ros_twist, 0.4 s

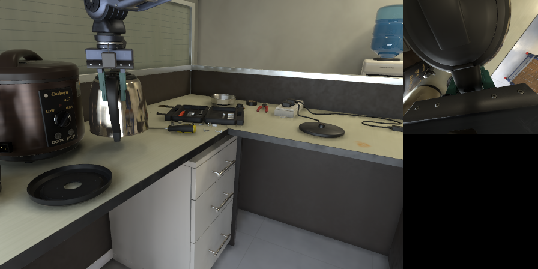R 1152 -19 176, 1 -2 -100, -76 -65 0, 36. Camera 603 490 310, 46 -83 -31, -87 -49 2

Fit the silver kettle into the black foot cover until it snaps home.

twist: {linear: {x: -0.132, y: 0.097, z: 0.004}, angular: {x: 0.00, y: 0.01, z: 0.23}}
gripper: {position: 0.026}
